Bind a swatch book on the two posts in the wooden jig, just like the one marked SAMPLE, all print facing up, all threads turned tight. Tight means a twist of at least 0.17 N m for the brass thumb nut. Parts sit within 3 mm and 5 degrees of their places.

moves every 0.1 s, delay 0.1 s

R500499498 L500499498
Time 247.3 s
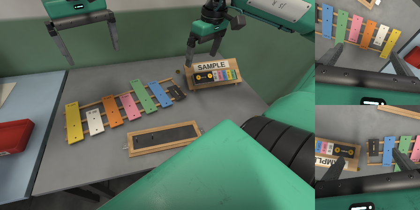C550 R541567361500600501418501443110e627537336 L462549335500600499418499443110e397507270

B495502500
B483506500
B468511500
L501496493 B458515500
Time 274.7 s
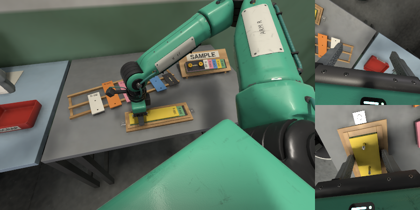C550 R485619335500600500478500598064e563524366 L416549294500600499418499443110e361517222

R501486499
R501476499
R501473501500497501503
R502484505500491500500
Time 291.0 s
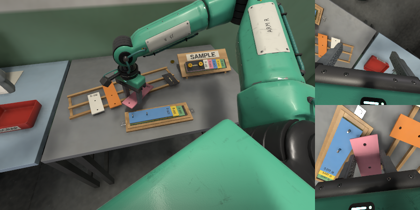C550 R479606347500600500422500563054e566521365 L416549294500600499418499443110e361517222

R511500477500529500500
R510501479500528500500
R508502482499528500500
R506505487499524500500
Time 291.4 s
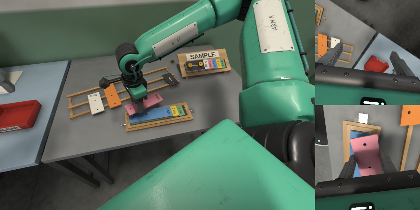C550 R483607338500600500456500590054e567519364 L416548294500600499418499443110e361517222

R505507491500518500500e496499500
R503507495500510500500
R501506497
hold
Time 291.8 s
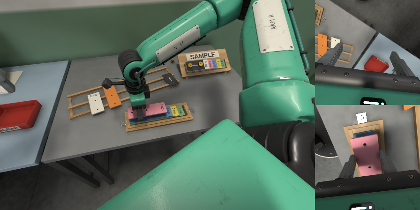C550 R485610335500600500478500597054e566520364 L416549294500600499418499443110e361517222

hold
hold
R501500499
R501501499
R500502499
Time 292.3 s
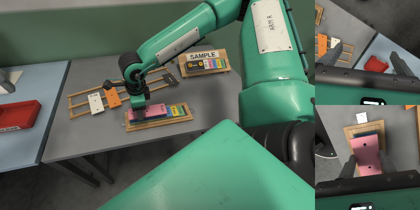C550 R485611334500600500477500597054e566520365 L416549294500600499418499443110e361517222

R500503499
R501505499
R501505499
R500505499
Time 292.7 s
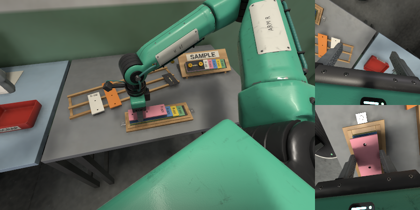C550 R485613334500600500477500597054e565521365 L416549294500600499418499443110e361517222

R500505500
R501505500
R501505499
R501504499
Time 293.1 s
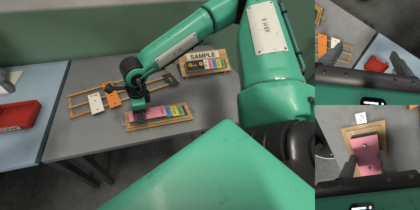C550 R485616335500600500477500597054e564523365 L416549294500600499418499443110e361517222

R501503499
hold
R500502499500500500500
hold
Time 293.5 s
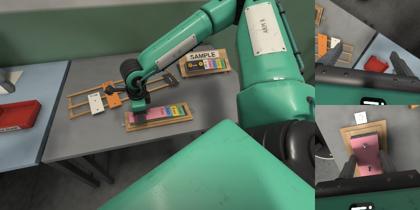C550 R485617335500600500477499597054e564523366 L416549294500600499418500443110e361517222

hold
hold
R500499499500500500500
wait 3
R501499499500500500510
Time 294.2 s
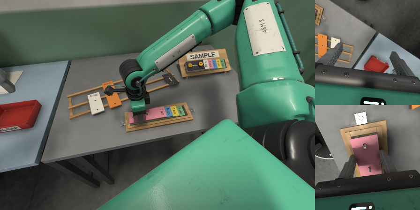C550 R485617334500600500477500597054e563523366 L416549294500600499418499443110e361517222

hold
hold
hold
R501497500
R501492500
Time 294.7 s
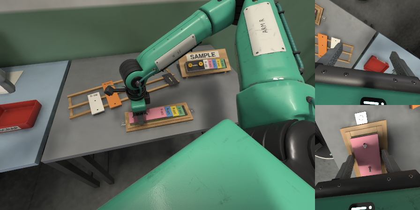C550 R485617334500600500477500597064e564523366 L416549294500600499418499443110e361517222

R500487499
R500482499
R499481500500498500503
R494489501500491500500
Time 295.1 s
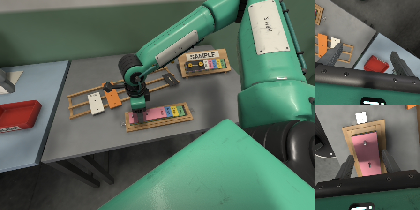C550 R485611335500600500477500597065e566520364 L416549294500600499418499443110e361517222

R488497503500483500500
R481500506500476500500e482502503
R475500508500473500500e477502503
R471499509500472500500e474504503
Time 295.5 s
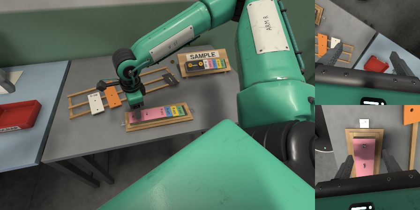C550 R478609337500600500450500587067e559520365 L416549294500600499418499443110e361517222

R469499510500471501500e474506503
R468499510500471501500
R468500510500471500500
R468500511501471500500
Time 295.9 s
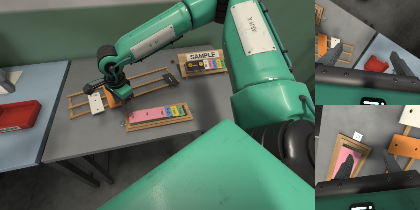C550 R464609341500600500418500557067e547523366 L416549294500600499418499443110e361517222

R468500511501472501500
R468499510500472501500
R469499510500471501500e473508498
R469500510500471500500
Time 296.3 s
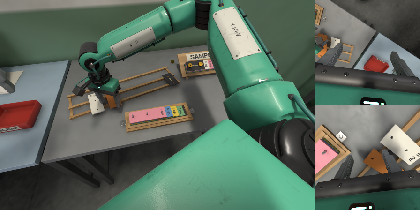C550 R450609346500600500401500517067e535527366 L416549294500600499418499443110e361517222

R470499510501471500500
R472499509501471501500
R477500508500474501500
R484500506500478501500
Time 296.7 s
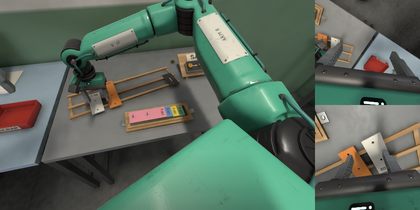C550 R436609350500600500404500473067e525532364 L416549294500600499418500443110e361517222

R491499504501484501500
R496498501501492500500
R500499499500498500500
hold
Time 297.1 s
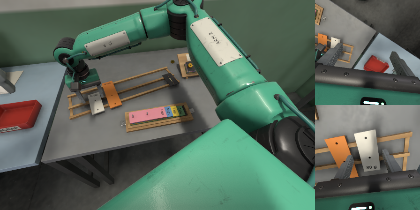C550 R432609351500600500411500455067e523533364 L416549294500600499418500443110e361517222

hold
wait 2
R501499500
R502499500
hold
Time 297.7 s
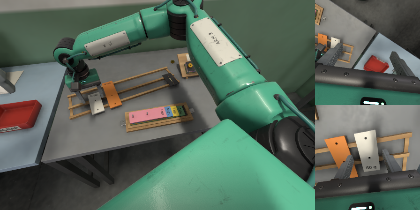C550 R433609351500600500411500455067e523533364 L416549294500600499418500443110e361517222

hold
hold
R500510499
R500521499
R500523499e494511500
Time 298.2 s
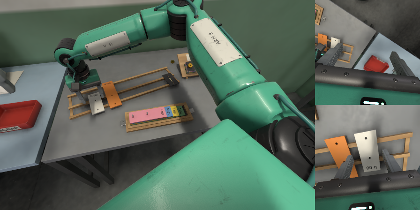C550 R432613351500600500411500455067e522536364 L416549294500600499418500443110e361517222

R500519500
R501513499
R501508499
hold
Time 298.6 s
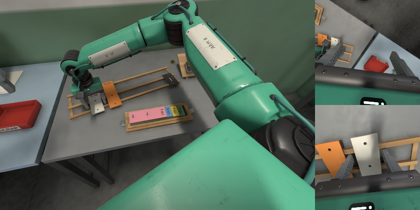C550 R432620351500600500411500455067e521538364 L416549294500600499418500443110e361517222

hold
R501500500500500500460
R501500500500500500460
R501500500500500500460
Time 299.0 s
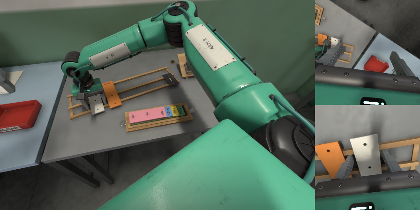C550 R432621351500600500411500455055e521538364 L416549294500600499418500443110e361517222

R501500499500500500490
R501500499500500500490
R501500499500500500490
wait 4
R501495499
R502489499500501500500
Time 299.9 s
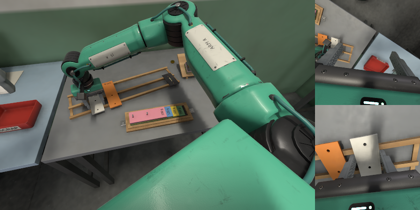C550 R432620351500600500411500455054e521538364 L416549294500600499418500443110e361517222

R506476498500507501500
R511467496500515501500
R518472494500522500500
R524483492500526499500e518483501
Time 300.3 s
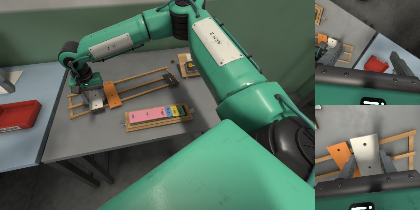C550 R437609350499600500403500475054e527531365 L416549293500600499418500443110e361517222

R529491490500528500500e522486502
R532494489500529500500e525488502
R534497489499529500500e526490502
R534498488499528500500
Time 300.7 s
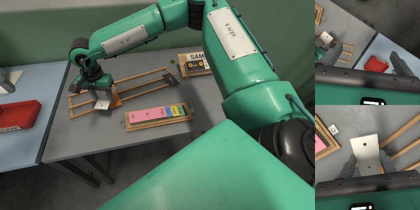C550 R450607345499600500402499518054e538525365 L416549294500600499418500443110e361517222

R534498488500528499500
R533498489500529499500
R533499489499529500500
R534500488499529500500e526494498
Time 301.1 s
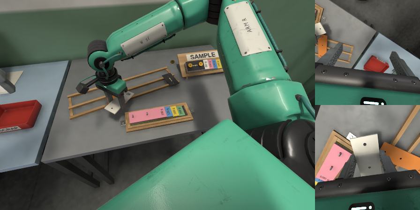C550 R465607341500600500419500558054e550522366 L416549294500600499418500443110e361517222

R534499488500528500500e526493497
R532499488500528499500e526495498
R530501489500529499500e521496497
R526503491500528499500
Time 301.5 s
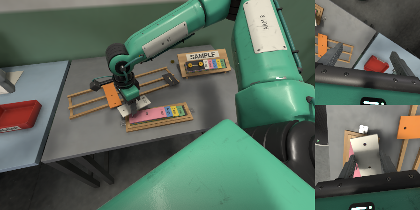C550 R479607336500600500451500587054e562519365 L416549294500600499418500443110e361517222

R519505493500524500500
R514507495500518500500
R507507497500510500500
R502506498
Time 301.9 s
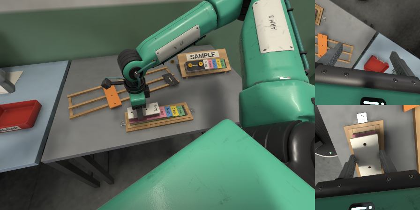C550 R485610335500600500477500597054e566520364 L416549294500600499418499443110e361517222

hold
R501501499
hold
hold
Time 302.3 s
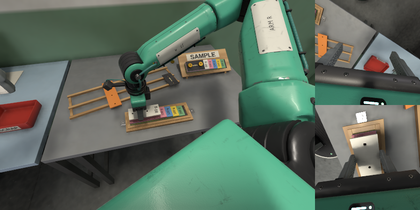C550 R485611335500600500477500597054e566520365 L416549294500600499418499443110e361517222

hold
R500500500
R500501500
R500503499
R500504499
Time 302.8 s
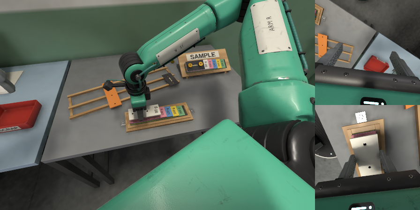C550 R485612335500600500477500597054e566521365 L416549294500600499418499443110e361517222

R500504499
R500505499
R501505499
R501504499
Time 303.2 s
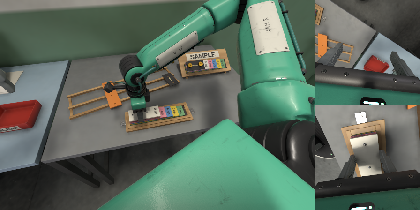C550 R485614335500600500477500597054e565522365 L416549294500600499418499443110e361517222

R501503499
R500502499
R500501499
Re498498500
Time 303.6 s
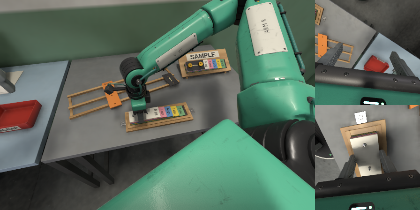C550 R485616335500600500477500597054e564523366 L416549294500600499418499443110e361517222

hold
hold
hold
hold
R501500499500500500510
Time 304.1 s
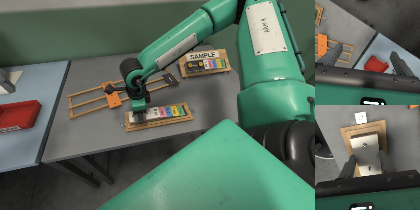C550 R485616335500600500477500597054e564522365 L416549294500600499418499443110e361517222

hold
hold
hold
R500496500
R500490500
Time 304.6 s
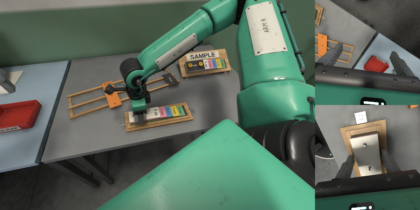C550 R485615335500600500477500597064e564522365 L416549294500600499418499443110e361517222

R500485499
R501483498
R502486502500496500503
R505494509500489500500
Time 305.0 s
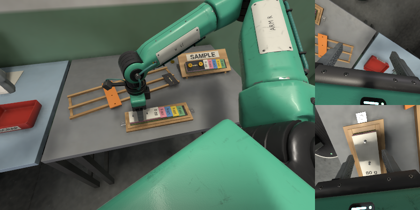C550 R485609335500600500475500597065e567520364 L416549294500600499418500443110e361517222

R510499517500482500500
R515500524500476500500e523508498
R519500531500472500500e527508496
R521500536500471500500e529510495
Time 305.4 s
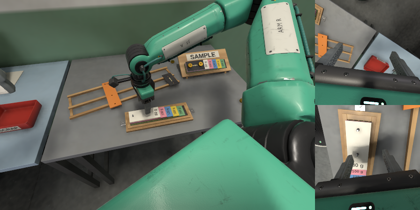C550 R491609346500600500443500582067e577523363 L416549294500600499418500443110e361517222

R522500538500471500500
R523500539501471500500
R523500539501471500500
R523500539501472500500
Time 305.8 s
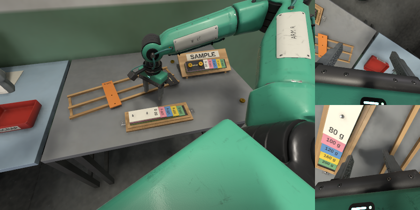C550 R500609363500600500414500550067e590529361 L416548294500600499418500443110e361516222

R523500539500472500500e515508495
R523500539500471499500e515511496
R522499538501471500500e513516497
R523500538501471500500
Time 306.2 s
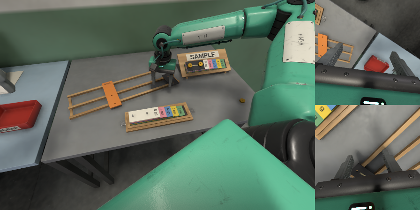C550 R510610381500600499400500509067e598535358 L416549294500600499418499443110e361517222

R521500537501471500500
R519499533501471500500
R515499526501474500500
R511499518501478500500
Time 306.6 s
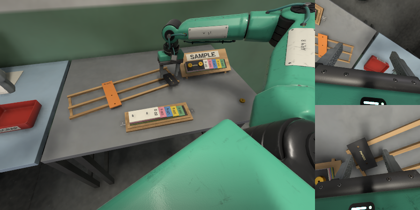C550 R518610396499600500406499467067e601538357 L416549294500600499418499443110e361517222

R506498511500485499500
hold
R500499499501499500500
hold
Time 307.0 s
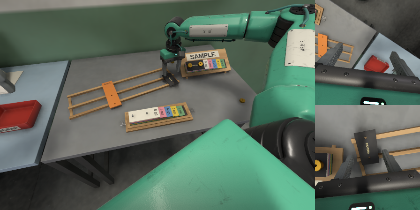C550 R519610399500600500411500455067e602538357 L416549294500600499418499443110e361517222

hold
hold
hold
R498499498
hold
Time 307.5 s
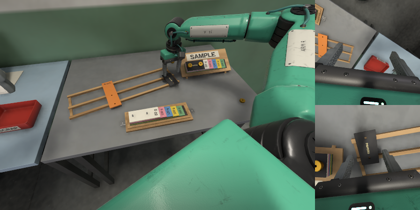C550 R519610399500600500411500455067e601538357 L416549294500600499418499443110e361517222

hold
R500498499
hold
R500500499
R501508498
R501517498
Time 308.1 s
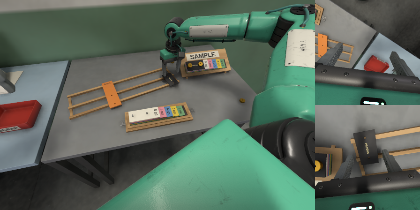C550 R519610399500600500411500455067e601539357 L416549294500600499418499443110e361517222

R501520499e494504504
R500518499e493501504
R500513499e495502503
R500507499
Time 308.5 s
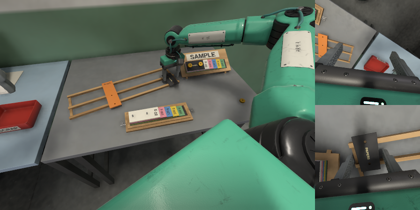C550 R519619399500600500411500455067e600540358 L416549294500600499418499443110e361517222

R500502499500500500500
hold
hold
R501499499500500500460
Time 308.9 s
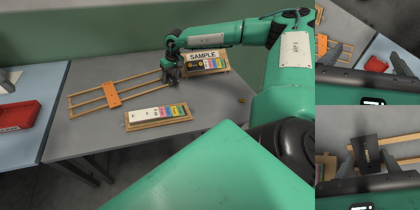C550 R519620399500600500411500455067e600540358 L416549294500600499418499443110e361517222

R501499499500500500460
R500499499500500500460
R500499499500500500490
R500499499500500500490
R500499498500500500490
hold
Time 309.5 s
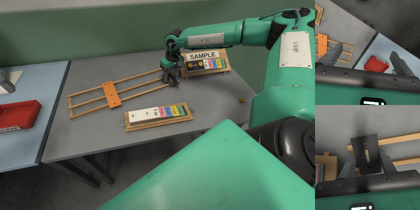C550 R519621399500600500411500455054e600540358 L416549294500600499418499443110e361517222

R500499499
hold
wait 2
R500494499
R499488498500501500500
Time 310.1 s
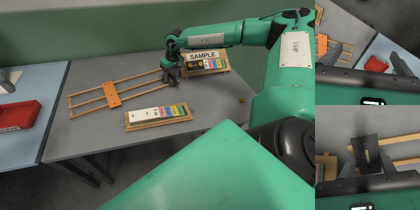C550 R519620399500600499411500455054e600540358 L416549294500600499418499443110e361517222

R496476493501507500500
R492467486501515500500
R488472477500522500500
R483483470499526500500
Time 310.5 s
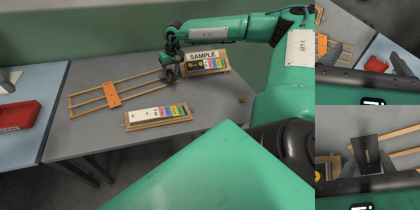C550 R516609393500600500403500475054e601537357 L416549294500600499418499443110e361517222

R480491465499528500500e491490503
R478494461500529500500
R477496459500529500500
R477498459499528500500
